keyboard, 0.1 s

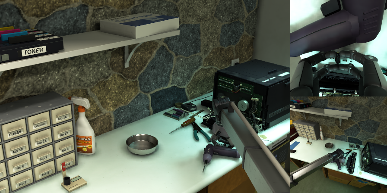R 379 851 1477, 18 95 24, -81 0 58, 6, tips 18 -12 130, 18 10 130, -18 7 130, -18 -6 130. Camera 860, 0 38 93, 100 -1 0

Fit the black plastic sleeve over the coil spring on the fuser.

> r6 i3 l2 x6
